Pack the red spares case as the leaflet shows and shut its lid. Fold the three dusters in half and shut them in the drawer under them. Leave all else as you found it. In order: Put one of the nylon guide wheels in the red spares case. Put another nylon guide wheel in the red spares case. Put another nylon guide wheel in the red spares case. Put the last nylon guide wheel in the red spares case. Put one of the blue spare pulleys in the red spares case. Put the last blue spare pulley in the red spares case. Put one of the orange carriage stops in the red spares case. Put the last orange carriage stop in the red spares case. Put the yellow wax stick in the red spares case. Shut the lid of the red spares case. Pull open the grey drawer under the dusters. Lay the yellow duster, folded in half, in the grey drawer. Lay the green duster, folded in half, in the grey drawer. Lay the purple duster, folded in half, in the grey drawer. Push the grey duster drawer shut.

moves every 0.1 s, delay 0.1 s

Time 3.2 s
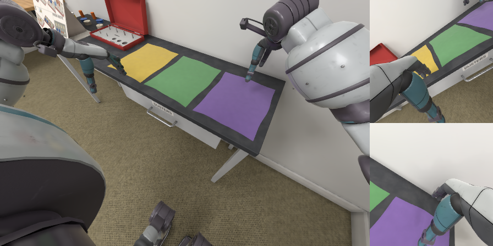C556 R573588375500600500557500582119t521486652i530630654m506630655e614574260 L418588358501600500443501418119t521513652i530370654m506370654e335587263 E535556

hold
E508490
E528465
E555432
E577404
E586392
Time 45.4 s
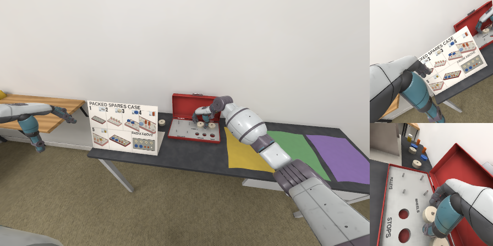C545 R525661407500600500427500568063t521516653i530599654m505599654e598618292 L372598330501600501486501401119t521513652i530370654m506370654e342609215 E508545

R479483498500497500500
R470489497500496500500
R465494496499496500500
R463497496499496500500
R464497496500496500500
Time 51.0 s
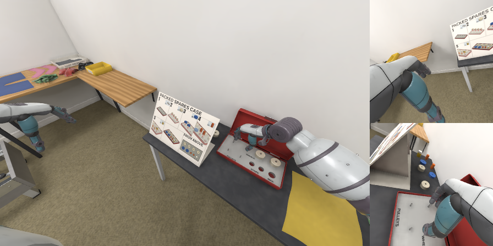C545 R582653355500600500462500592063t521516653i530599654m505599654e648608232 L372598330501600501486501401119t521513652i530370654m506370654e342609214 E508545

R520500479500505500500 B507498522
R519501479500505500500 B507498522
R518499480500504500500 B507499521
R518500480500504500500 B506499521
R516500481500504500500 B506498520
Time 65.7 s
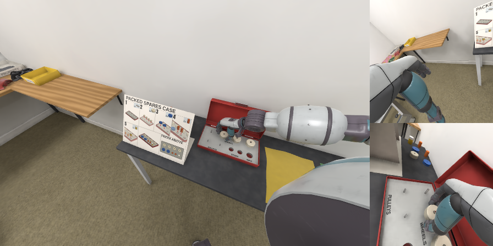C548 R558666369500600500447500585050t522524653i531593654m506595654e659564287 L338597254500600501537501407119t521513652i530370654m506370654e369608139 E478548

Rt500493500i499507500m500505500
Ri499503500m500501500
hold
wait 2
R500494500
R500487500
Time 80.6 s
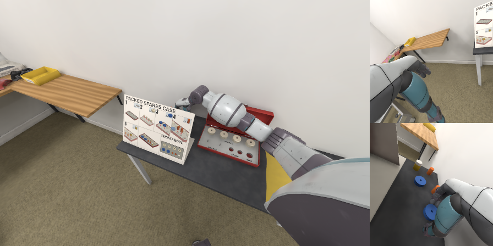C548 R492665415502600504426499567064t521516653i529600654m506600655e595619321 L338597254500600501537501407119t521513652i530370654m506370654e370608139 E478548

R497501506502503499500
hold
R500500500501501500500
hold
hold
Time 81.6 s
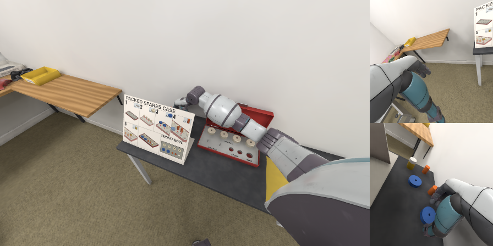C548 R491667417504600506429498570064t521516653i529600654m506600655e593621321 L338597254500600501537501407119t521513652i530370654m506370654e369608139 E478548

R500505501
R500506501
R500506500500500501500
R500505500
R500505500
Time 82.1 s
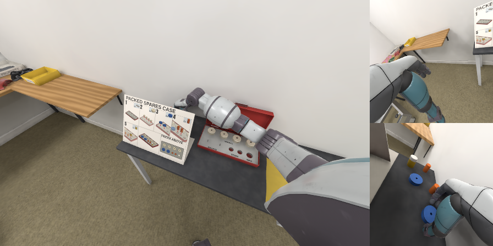C548 R491669418503600506429497570064t521516653i529600654m506600655e593621320 L338597254500600501537501407119t521513652i530370654m506370654e369608139 E478548

R500505500
R500505500
R500500500
hold
hold
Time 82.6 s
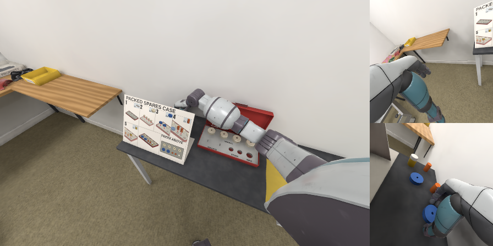C548 R491670418503600506429498570064t521516653i529600654m506600655e593622320 L338597254500600501537501407119t521513652i530370654m506370654e370608139 E478548

hold
hold
hold
R500501500499499499500t500503500i500498500m500498500
R500501501498499497500t500504500m500499500
Rt500511499i500494499m500496499
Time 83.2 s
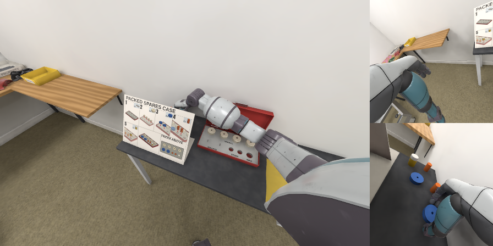C548 R491670418504600505428500570061t522517653i530599654m506599655e592621321 L338597254500600501537501407119t521513652i530370654m506370654e369608139 E478548

Rt501518498i500489499m500494499
Rt501518498i500488499m500493499
Rt500493501i500502501m500501501
Rt499494501i500501500m500501500
Rt500504500i500496500m500498500
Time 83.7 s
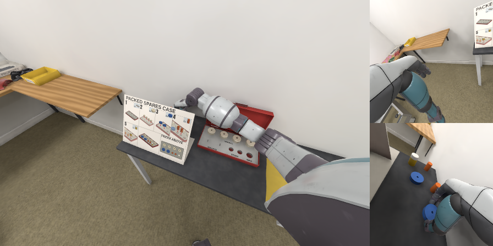C548 R491670418505600505428500570053t522523653i530595654m506596654e592621322 L338597254500600501537501407119t521513652i530370654m506370654e369608139 E478548

Rt501515498i500491499m500495499
Rt501519497i500488499m500494499
Ri500488498m500494499
Rt501516497i500486498m500493499
Rm500492499
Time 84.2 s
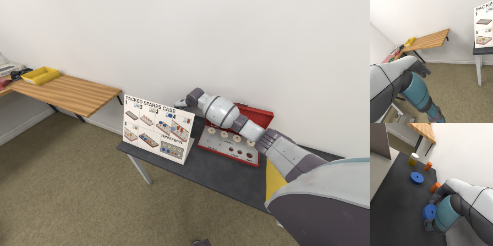C548 R491670418505600505428500570046t522528653i530594654m506594654e592621321 L338597254500600501537501407119t521513652i530370654m506370654e369608139 E478548

Rt501517497
Rt501517496
hold
R500497499
R501492498
R501484497
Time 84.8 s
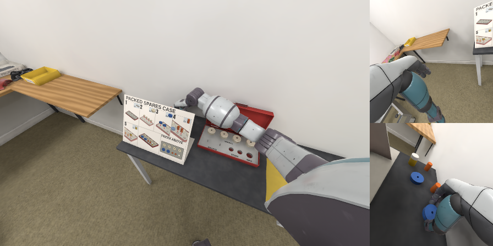C548 R491669417505600505428500570046t522527653i530593654m506593655e592621321 L338597254500600501537501407119t521513652i530370654m506370654e369608139 E478548

R503480495
R508482489500495500500
R514487482500489500500
R520492477499487500500
R524494476499489500500
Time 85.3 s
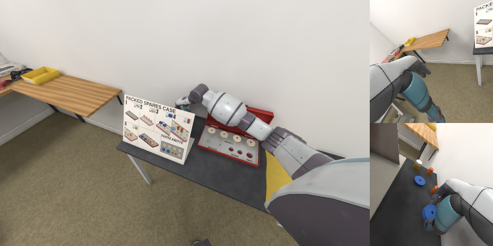C548 R497661410505600506420500560046t522527653i530593654m506593655e602616320 L338597254500600501537501407119t521513652i530370654m506370654e370608139 E478548

R527495476499492500500
R528495476499494501500
R529495475
R529495474499501500500
R528494474499504500500
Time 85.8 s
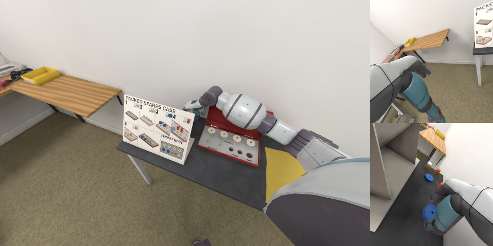C548 R511658397504600506416500554046t522527653i530593654m506593655e621610311 L338597254500600501537501407119t521513652i530370654m506370654e370608139 E478548

R527494474499506500500
R527493474499507500500
R527494474499508500500
R526495473500508500500
R524498471500508500500
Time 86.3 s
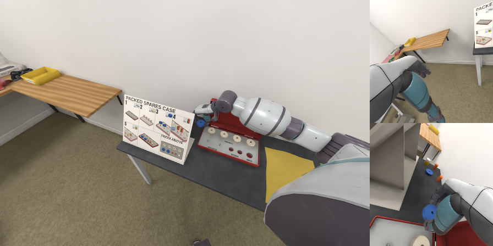C548 R526655383504600506424500565046t522527653i530593654m506593655e638600299 L338597254500600501537501407119t521513652i530370654m506370654e370608139 E478548

R523500470499509499500
R522501469499509499500
R522501469499509500500e525469482
R521502468500509500500e524465484
R522502468500509500500e521463485
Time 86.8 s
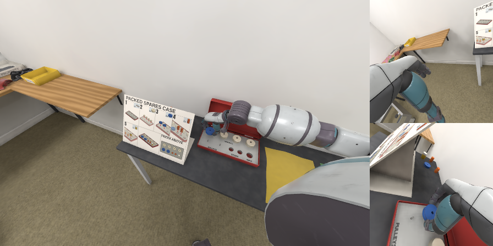C548 R538655366505600505436500577046t522527653i530593654m506593655e652585288 L338597254500600501537501407119t521513652i530370654m506370654e370608139 E478548

R522503469499509499500e519460488
R521504473499507499500e515459493
R518507478499505500500e511459498
R515507484499504500500
R511503490
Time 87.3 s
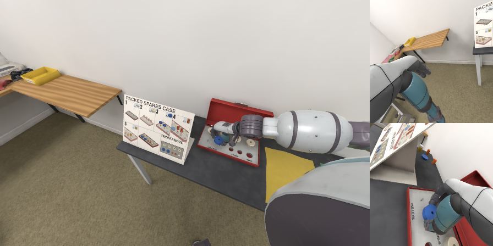C548 R548658353506600504446500584046t522527653i530593654m506593655e659563286 L338597254500600501537501407119t521513652i530370654m506370654e369608139 E478548

R507504493
hold
hold
hold
R500502500
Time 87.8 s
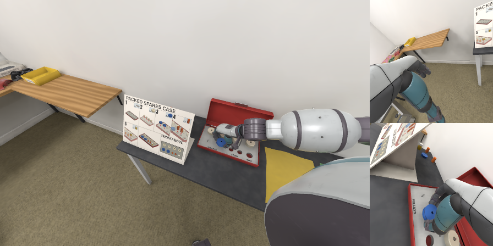C548 R550659351506600503446501584046t522527653i530593654m506593655e659558287 L338597254500600501537501407119t521513652i530370654m506370654e370608139 E478548

R499504500
R499505500
R499506500t500518496i499488498m501494498
R500506500
R500506500
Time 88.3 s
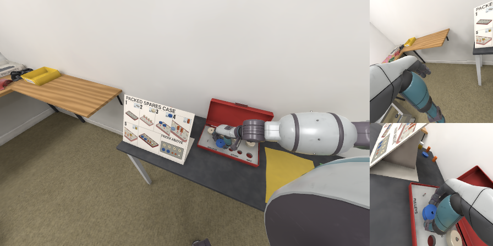C548 R549661351506600503446501584046t521527653i530593654m506593654e659564285 L338597254500600501537501407119t521513652i530370654m506370654e369608139 E478548

R500506500
R500506500500501500500
R500505500
R500505500
R500506499
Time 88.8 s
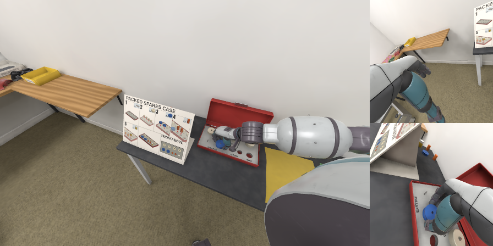C548 R550664351506600503447501585046t521527653i530593654m506593654e659569283 L338597254500600501537501407119t521513652i530370654m506370654e369608139 E478548

R500506500
R500505500
R500503500
R500500500
hold
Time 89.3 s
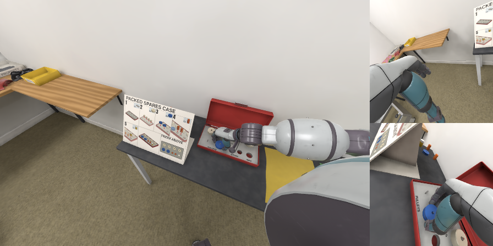C548 R549666351506600503447500585046t521527653i529593654m506593654e659571283 L338598254500600501537501407119t521513652i530370654m506370654e369608139 E478548

R500500500
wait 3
Rt501511498i500493499m500496499
Rt500502500i500499500m500499500
Rt500499500i500501500m500501500
hold
Rt500499500i500501500m500501500
Ri500501500m500501500
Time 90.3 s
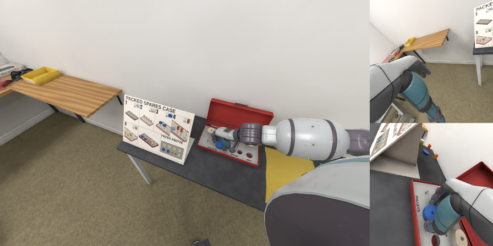C548 R549666351506600503447501585049t520525653i530595655m506594654e659571282 L338597254500600501537501407119t521513652i530370654m506370654e370608139 E478548

Rt500496500i500504500m500504500
Rt501491500i500507500m500507500
Rt501493500i500508500m500505500
Ri500506500m500502500
Ri500502500m500499500
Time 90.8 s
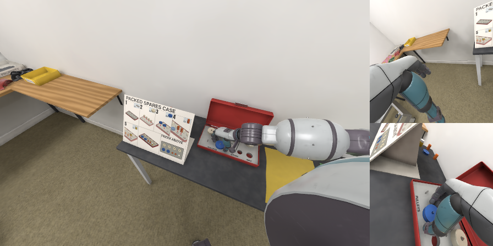C548 R549666351506600503447501585064t521517653i530602655m506601654e659571282 L338597254500600501537501407119t521513652i530370654m506370654e370608139 E478548

Ri500499500
Ri500498500
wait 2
R500494500i500499500
R500487500
R500479501i500499500
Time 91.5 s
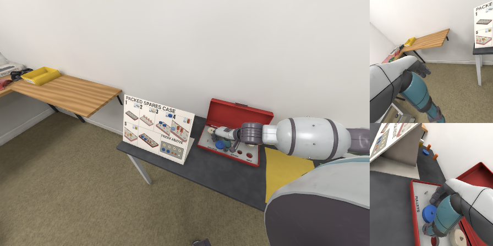C548 R550663351506600503447501585064t521517653i530601655m506600654e659567284 L338597254500600501537501407119t521513652i530370654m506370654e369608139 E478548

R498476503500499500500i500498500
R490481513500496500500
R482490524499493501500e493550493
R477496531498490502500e485571494
R476497534499489502500e478567501
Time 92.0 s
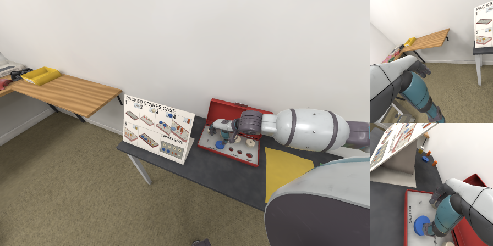C548 R543655360505600502439501579063t521517653i530600655m506600654e656578285 L338597254500600501537501407119t521513652i530370654m506370654e369608139 E478548

R474499534499489502500e474553512
R473499533499489502500e473538520
R474498533499490502500e472530524
R474499533499490502500
R473502531500490502500
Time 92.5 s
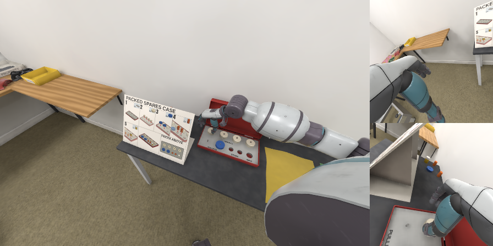C548 R529654378501600500424501565063t521517653i530600655m506600654e641600295 L338597254500600501537501407119t521513652i530370654m506370654e370608139 E478548

R470505528500490501500
R468507526500491501500
R467507525501491501500
R467508524501491500500
R466508524501492500500
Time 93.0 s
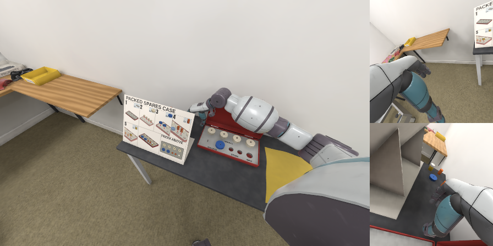C548 R512658392500600500413500550063t521517653i530600655m506600654e622612308 L338597254500600501537501407119t521513652i530370654m506370654e369608139 E478548

R465507522500495500500
R465505520
R468504517501500500500
R473503514
R479502510
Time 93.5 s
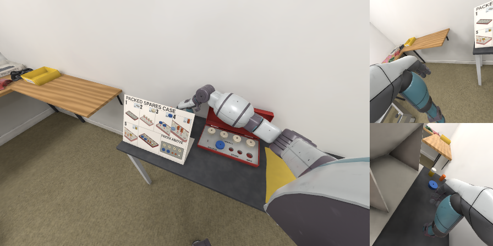C548 R494661402500600500411500546063t521517653i530600655m506600654e603618318 L338597254500600501537501407119t521513652i530370654m506370654e370608139 E478548

R486501507
R493501504
hold
hold
hold
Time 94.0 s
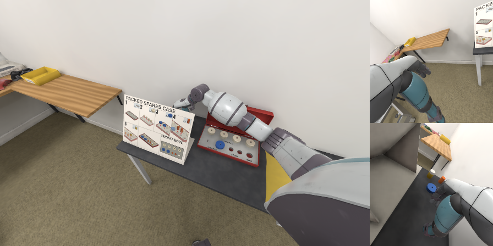C548 R490661404500600500411500546063t521517653i530600655m506600654e598618320 L338597254500600501537501407119t521513652i530370654m506370654e369608139 E478548

Re504494503
Re510483508
R500500500e514475512
Re514472513
Re512473513
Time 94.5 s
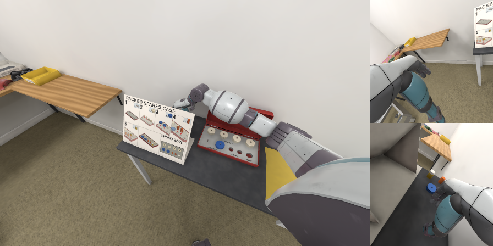C548 R490661404501600500411500546063t521517653i530600655m506600654e603609325 L338598254500600501537501407119t521513652i530370654m506370654e369608139 E478548

Re511473512
Re509474511
Re508474511
Re506474511
Re505475510
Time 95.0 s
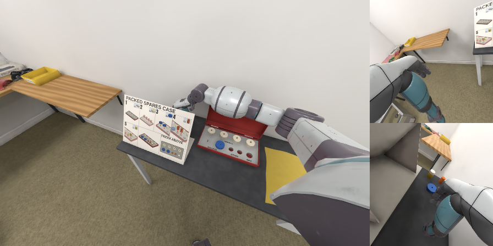C548 R490661404500600500411500546063t521517653i530600655m506600654e608595331 L338598254500600501537501407119t521513652i530370654m506370654e369608139 E478548

Re504475510
Re503475510
Re502475510
Re501475509
Re500476509
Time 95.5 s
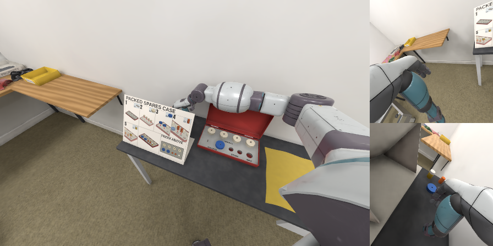C548 R490661404500600500411500546063t521517653i530600655m506600654e609582336 L338597254500600501537501407119t521513652i530370654m506370654e369608139 E478548

Re499476508
R501500500e499483506
Re499491503
hold
hold
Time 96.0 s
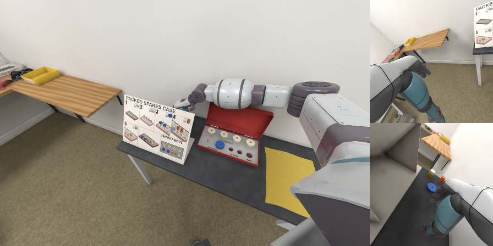C548 R490661405500600500411500546063t521517653i530600655m506600654e608575339 L338598254500600501537501407119t521513652i530370654m506370654e370608139 E478548

hold
R494501502
R487501504500501500500
R480502507500502500500
R476502510500502500500
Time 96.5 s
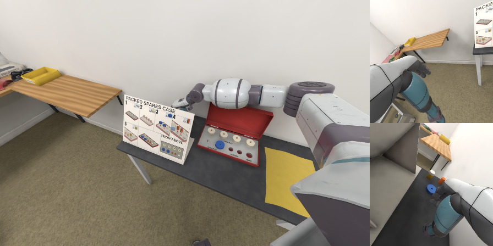C548 R485662406500600500412500548063t521517653i530600655m506600654e604576341 L338598254500600501537501407119t521513652i530370654m506370654e369608139 E478548

R469502512500503500500
R464503513500504500500
R462504513500503500500
R463504513501503500500e463504512
R467503512501503500500
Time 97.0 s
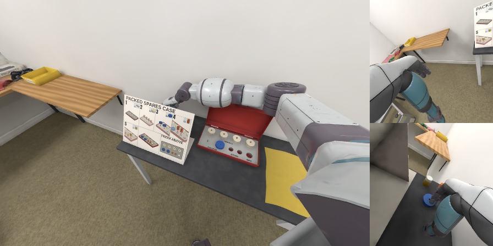C548 R467664413500600499415501552063t521517653i530600655m506600654e586580347 L338598254500600501537501407119t521513652i530370654m506370654e369608139 E478548

R472501510501503500500
R479502507
R485501505501501500500
R493501503
R497500501
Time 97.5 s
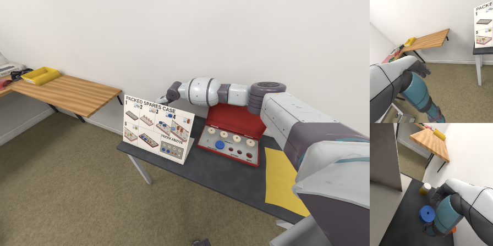C548 R457665417500600499416501555063t521517653i530600655m506600654e575581350 L338598254500600501537501407119t521513652i530370654m506370654e370608139 E478548

hold
hold
R500502500
R500504500
R499505499
R499504500
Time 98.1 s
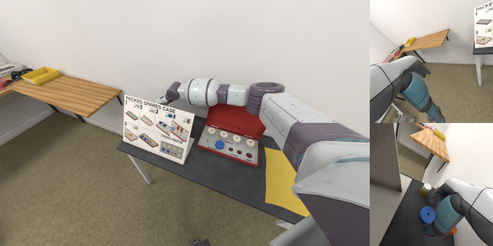C548 R456666417500600500416500555063t521517653i530600655m506600654e575582350 L338598254500600501537501407119t521513652i530370654m506370654e370608139 E478548

R499504500
R499505499
R498505499
R498505499
R499505500500501500500
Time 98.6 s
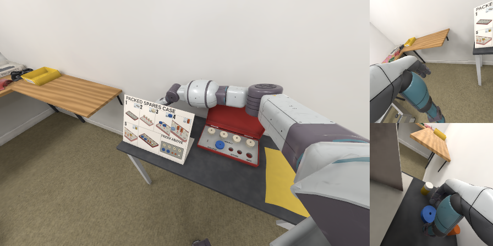C548 R456668417500600500417500555063t521517653i530600655m506600654e574583349 L338598254500600501537501407119t521513652i530370654m506370654e370608139 E478548

R500505499
R500505499
R500505500
R500505500
R500505500
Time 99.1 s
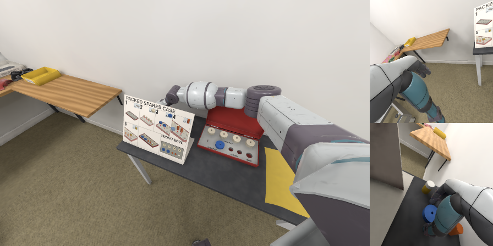C548 R456671416500600500417500556063t521517653i530600655m506600654e573585349 L338598254500600501537501407119t521513652i530370654m506370654e370608139 E478548

R500504500
R500500500
hold
hold
hold
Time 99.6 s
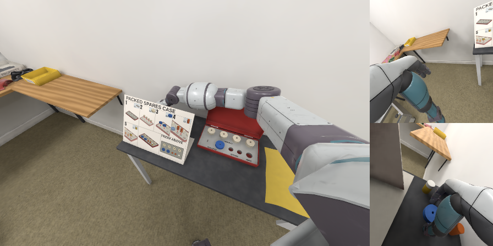C548 R455671416500600500417500556062t521517653i530599655m506599654e573585349 L338598254500600501537501407119t521513652i530370654m506370654e370608139 E478548

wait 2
Rt500502500i500497500m500497500
Rt500506500i500494500m500494500
Rt500509500i500490500m500491500
Rt500511500i500489500m500490500
Rt500502500i500499500m500499500
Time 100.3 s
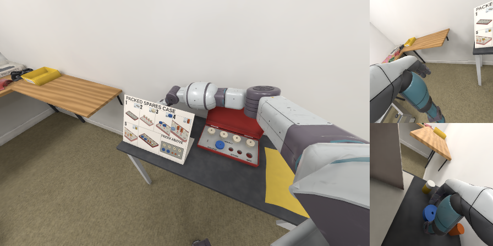C548 R455671416500600500417500556048t521523653i530592655m506592655e573585349 L338598254500600501537501407119t521513652i530370654m506370654e370608139 E478548

Rt500508499i500496499m500499499
Rt501516497i500492498m500497498
Rt501517497i500489498m500495499
Rt501518497i500487498m500492499
hold
Rm501492498
